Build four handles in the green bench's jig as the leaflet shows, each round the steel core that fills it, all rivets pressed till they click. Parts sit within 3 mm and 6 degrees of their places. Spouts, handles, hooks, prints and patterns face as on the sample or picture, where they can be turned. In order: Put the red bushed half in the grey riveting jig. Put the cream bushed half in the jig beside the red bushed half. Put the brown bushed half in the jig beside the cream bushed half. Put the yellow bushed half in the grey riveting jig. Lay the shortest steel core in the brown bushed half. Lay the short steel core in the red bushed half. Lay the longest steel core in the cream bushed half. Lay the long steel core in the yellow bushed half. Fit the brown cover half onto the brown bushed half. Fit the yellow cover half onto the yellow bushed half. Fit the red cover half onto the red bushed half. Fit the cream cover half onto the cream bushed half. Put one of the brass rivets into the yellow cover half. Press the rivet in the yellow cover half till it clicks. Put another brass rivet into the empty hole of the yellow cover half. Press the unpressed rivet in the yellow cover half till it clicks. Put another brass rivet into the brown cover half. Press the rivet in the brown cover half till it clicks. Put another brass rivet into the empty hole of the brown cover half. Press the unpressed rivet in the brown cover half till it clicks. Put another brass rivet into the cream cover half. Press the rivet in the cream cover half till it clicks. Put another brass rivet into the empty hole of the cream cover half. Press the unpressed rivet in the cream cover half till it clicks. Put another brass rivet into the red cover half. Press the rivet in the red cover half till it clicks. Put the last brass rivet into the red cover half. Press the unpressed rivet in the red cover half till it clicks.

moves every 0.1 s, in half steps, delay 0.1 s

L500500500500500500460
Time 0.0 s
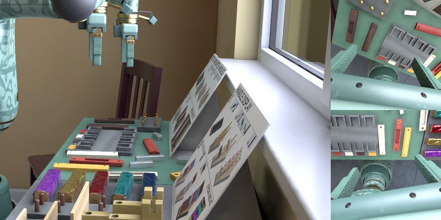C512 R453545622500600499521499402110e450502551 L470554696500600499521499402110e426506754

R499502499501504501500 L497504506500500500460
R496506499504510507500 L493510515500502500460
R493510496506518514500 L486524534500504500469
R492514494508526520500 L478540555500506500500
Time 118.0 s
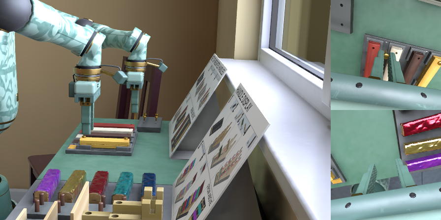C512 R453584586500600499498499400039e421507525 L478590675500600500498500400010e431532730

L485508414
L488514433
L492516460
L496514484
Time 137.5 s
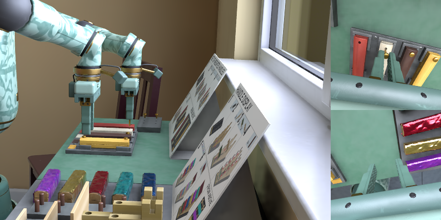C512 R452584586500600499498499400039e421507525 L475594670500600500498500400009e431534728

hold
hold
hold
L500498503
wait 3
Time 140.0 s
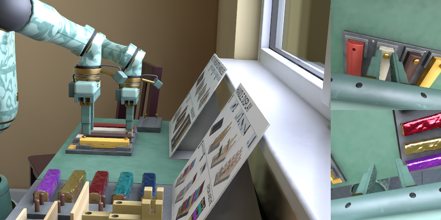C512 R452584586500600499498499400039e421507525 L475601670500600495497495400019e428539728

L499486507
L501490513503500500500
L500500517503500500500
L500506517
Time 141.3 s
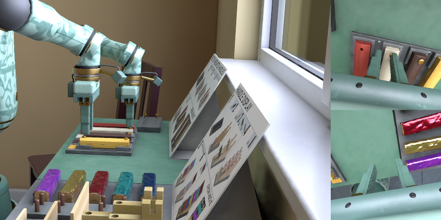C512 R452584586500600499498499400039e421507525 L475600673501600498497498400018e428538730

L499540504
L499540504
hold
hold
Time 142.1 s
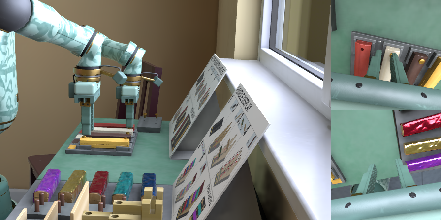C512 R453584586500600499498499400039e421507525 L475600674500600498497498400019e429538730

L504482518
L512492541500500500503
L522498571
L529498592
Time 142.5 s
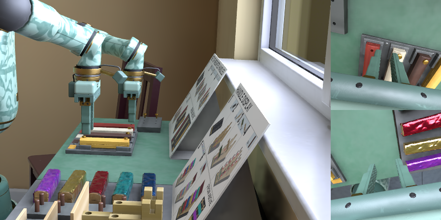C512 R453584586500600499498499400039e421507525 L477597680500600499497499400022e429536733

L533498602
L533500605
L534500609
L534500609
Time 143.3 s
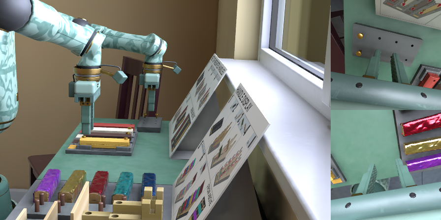C512 R452584586500600499498499400039e421507525 L492597725500600499498499400022e424533748

L519510562
L511512534
L504508513
hold
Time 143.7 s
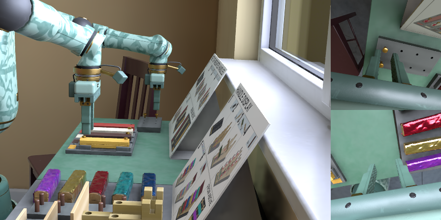C512 R453584586500600499498499400039e421507525 L495599736500600499498499400022e424532747

L500500500
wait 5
L499500499
hold
hold
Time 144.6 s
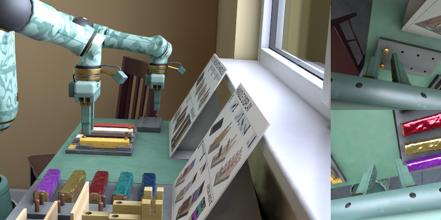C512 R453584586500600499498499400039e421507525 L496599736500600500498500400022e425532747

hold
L500508500
L500518500
L500524500499502499500
L499522501
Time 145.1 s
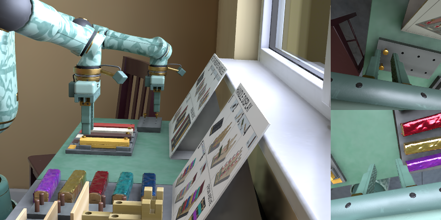C512 R452584586500600499498499400039e421507525 L496601736500600500498500400022e425533746

L499512501
hold
L500500500
L500500500500500500478
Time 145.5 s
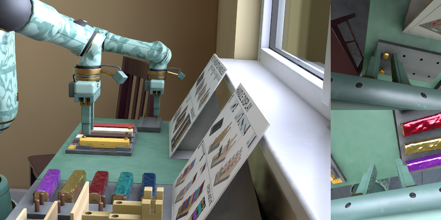C512 R452584586500600499498499400039e421507525 L496604737501600499497499400022e425534745

hold
hold
hold
L500496500
L500486500
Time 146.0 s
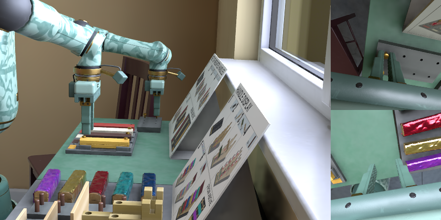C512 R452584586500600499498499400039e421507525 L496605737501600499497499400010e425534745

L499470499
L494450497
L487438490
L468446470
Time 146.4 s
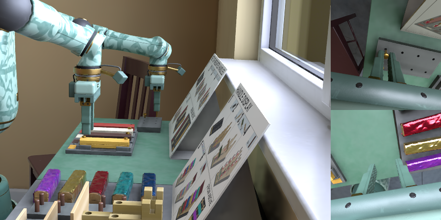C512 R453584586500600499498499400039e421507525 L495599736501600499497499400010e424532748

L447460446
L429478430
L419492423
L415500419
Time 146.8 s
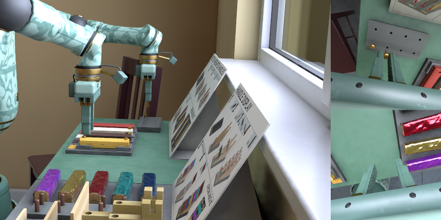C512 R452584586500600499498499400039e421507525 L486590726502600500497500400010e419531757

L417502419
L417502419
L417500419
L416500417
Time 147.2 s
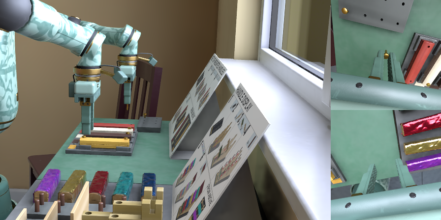C512 R452584586500600499498499400039e421507525 L468590709501600500497500400010e415532760

L420502419
L424506423
L433512434
L452518454
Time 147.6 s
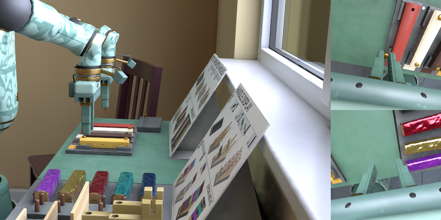C512 R452584586500600499498499400039e421507525 L451590693501600500497500400010e417533757

L475518474
L490512490
hold
hold
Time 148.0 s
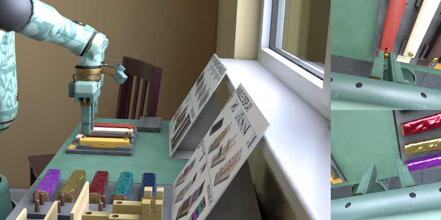C512 R453584586500600499498499400039e421507525 L445593686500600499497499400010e418536754

hold
L500504500500498500500
L500510500
L500514500
L499516501
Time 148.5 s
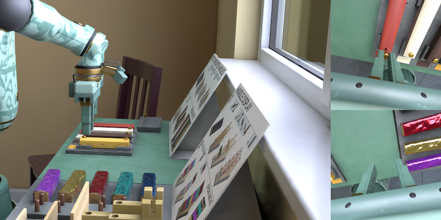C512 R452584586500600499498499400039e421507525 L445595686500600499498499400010e418537754

L499520501
L499524501
L499522501
L499516501
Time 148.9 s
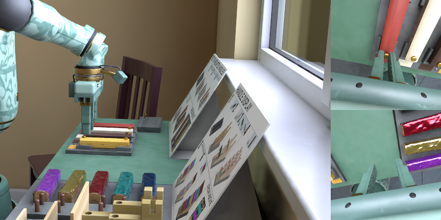C512 R452584586500600499498499400039e421507525 L445599686500600499498499400010e417539754

L500508500
L499502499
hold
hold
L500502500500500500510
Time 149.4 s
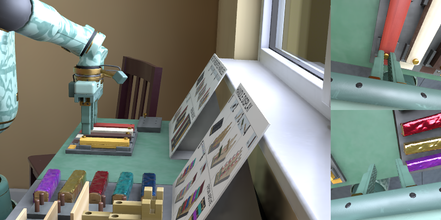C512 R452584586500600499498499400039e421507525 L445601686500600499498499400010e416541753

L500502500500500500509
hold
hold
L500494500
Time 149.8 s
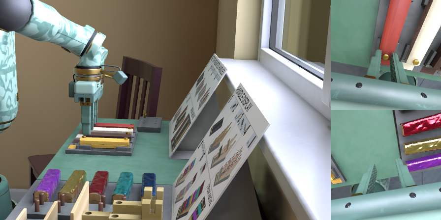C512 R452584586500600499498499400039e421507525 L445602686500600500498500400019e416541753

L500488500
L499486504
L498488510
L498494516
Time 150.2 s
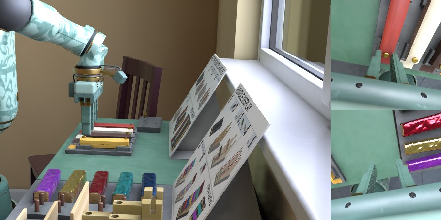C512 R453584586500600499498499400039e421507525 L445600687500600499498499400019e417540754

L500502517
L500512514
L499518507
L499522501
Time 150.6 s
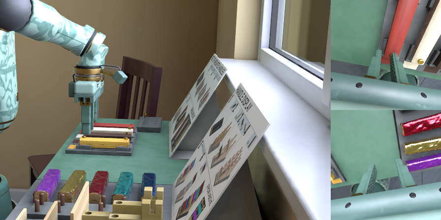C512 R452584586500600499498499400039e421507525 L445600690500600499498499400019e415539756

L499528501
L497530503
L499530504
hold
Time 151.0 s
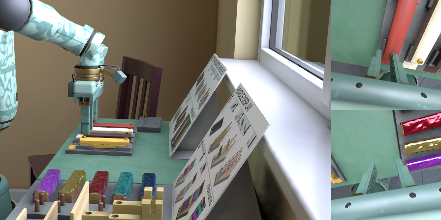C512 R452584586500600499498499400039e421507525 L445600690501600498498498400019e414540756

hold
L499512504
L499498504
L499488501
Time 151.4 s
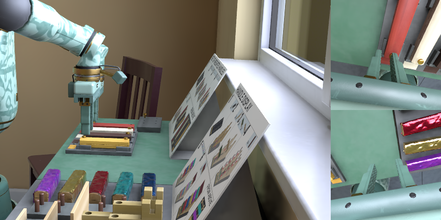C512 R452584586500600499498499400039e421507525 L445600690500600498498498400019e414540757

L500480503
L510482513
L525490529500500500503
L543496550
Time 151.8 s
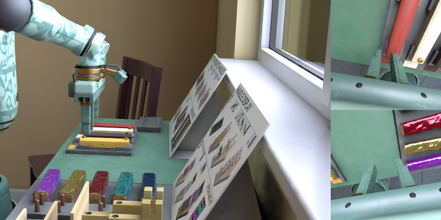C512 R452584586500600499498499400039e421507525 L446597692500600499498499400019e415537757

L557498567e484496521
L564498577
L566500581
L570500583
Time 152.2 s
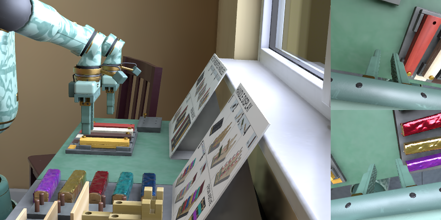C512 R452584586500600499498499400039e421507525 L459597706500600499498499400022e412536762

L570500583
L570498583
L568500581
L566502576
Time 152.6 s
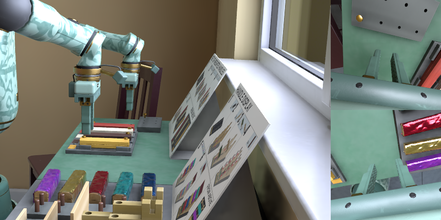C512 R452584586500600499498499400039e421507525 L474597724500600498498498400022e412534763

L556506566
L539510546
L524510524
L510506510
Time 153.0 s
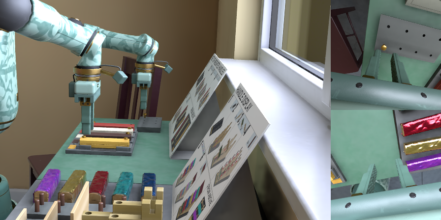C512 R453584586500600499498499400039e421507525 L484599736500600499498499400022e415534760

hold
hold
L500510500503500500500
L500520500
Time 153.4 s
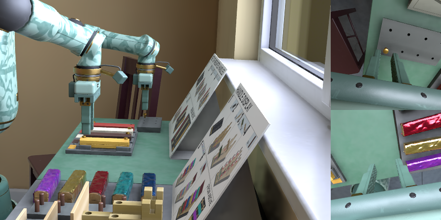C512 R452584586500600499498499400039e421507525 L485599737501600499498499400022e416534759

L499524499
L500522500
L500514500
hold
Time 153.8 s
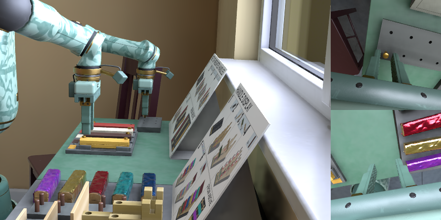C512 R452584586500600499498499400039e421507525 L485604737500600500498500400022e416536757

hold
L499498499500502500478
hold
hold
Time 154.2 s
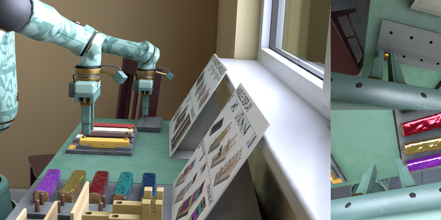C512 R452584586500600499498499400039e421507525 L485605737500600500497500400010e416536757

hold
L499498501
L499488501
L500474500
L500456497
L496444490
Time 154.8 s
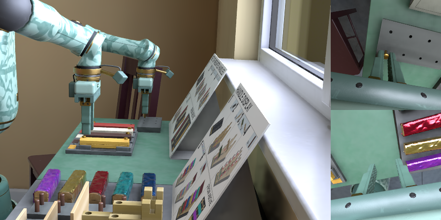C512 R453584586500600499498499400039e421507525 L485602737500600500497500400010e416535758

L493444467
L489454440
L485472416
L480490402
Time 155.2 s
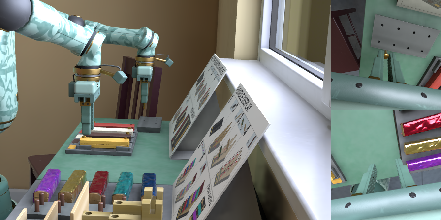C512 R452584586500600499498499400039e421507525 L484591730501600500497500400010e417531759

L478498398
L480498397
L480500397
L481502398
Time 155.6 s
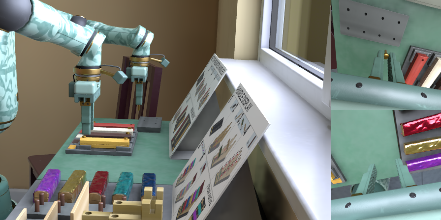C512 R452584586500600499498499400039e421507525 L480590709500600500497500400010e422531752

L481506406497500500500
L484510421
L488516448
L495518472
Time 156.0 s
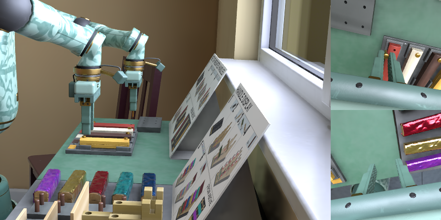C512 R453584586500600499498499400039e421507525 L476591689500600499497499400010e427532743

L497512489
hold
hold
hold
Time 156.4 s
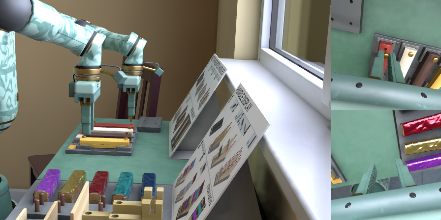C512 R452584586500600499498499400039e421507525 L475594685500600499497499400010e427534740

L499504501501498499500
L499508501
L499514501
L500516500
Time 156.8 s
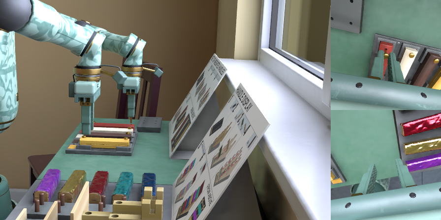C512 R452584586500600499498499400039e421507525 L475595685500600500498500400010e427534740

L500520500
L499522501
L499522501
L500516500
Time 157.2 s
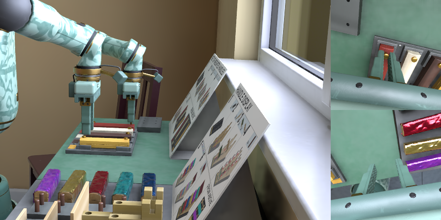C512 R452584586500600499498499400039e421507525 L475600685500600500498500400010e426537739

L500508500
hold
hold
L499500501500500500510
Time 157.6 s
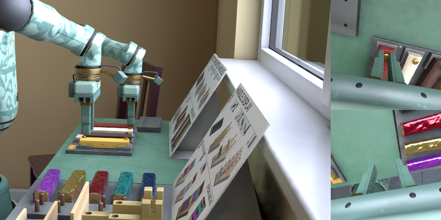C512 R452584586500600499498499400039e421507525 L475601685501600500498500400010e426538738

L500500500500500500509
L500500500
hold
L499496501
L499490501
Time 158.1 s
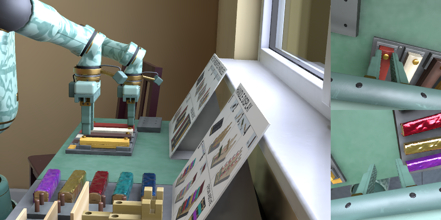C512 R452584586500600499498499400039e421507525 L475601685500600500498500400019e426538738

L500486503
L500488508
L498496516
L500502517
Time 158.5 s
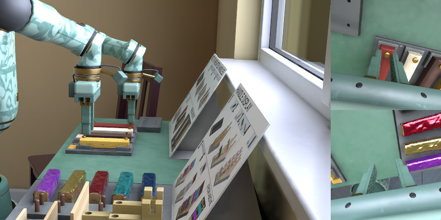C512 R452584586500600499498499400039e421507525 L475599686501600500498500400019e426537740

L500510514
L499518507
L497522503
L497528503
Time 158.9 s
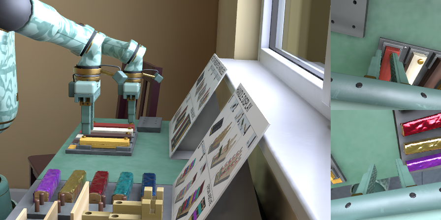C512 R452584586500600499498499400039e421507525 L476600689501600499498499400019e425537741

L497530503
hold
hold
L499536504
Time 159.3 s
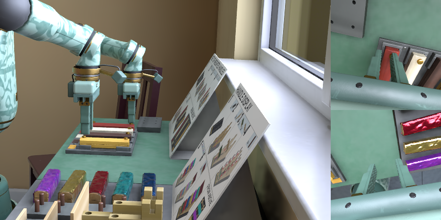C512 R452584586500600499498499400039e421507525 L476600689501600498498498400019e425538741

L499540504
L499540504
hold
hold
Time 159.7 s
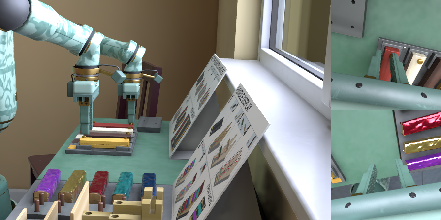C512 R452584586500600499498499400039e421507525 L475600688501600498498498400019e425538741

L497518506
L499498504
L499484501
L499470501
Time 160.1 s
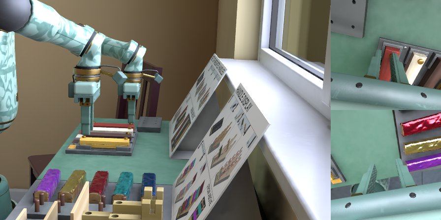C512 R453584586500600499498499400039e421507525 L475600689500600498498498400019e425537742

L491448503
L487432507
L469430517
L446438528500500500521
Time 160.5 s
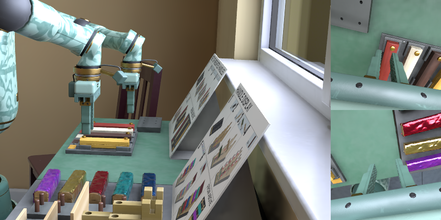C512 R453584586500600499498499400039e421507525 L474590690501600500498500400019e426532745

L426460539
L413482543500500503500
L415498542e451502562
L425506537
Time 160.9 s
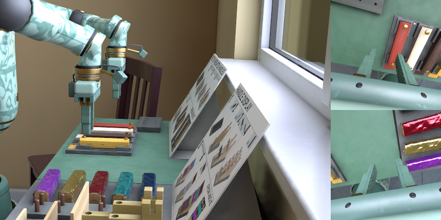C512 R452584586500600499498499400039e421507525 L460581697501600500498500400040e420526758

L446510528
L467510515
L486508506
hold
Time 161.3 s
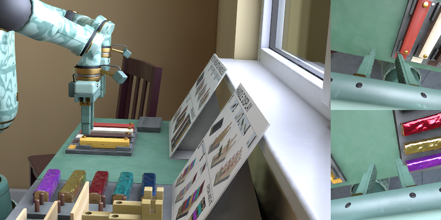C512 R452584586500600499498499400039e421507525 L448583703501600500498500400040e412527766

hold
hold
hold
hold
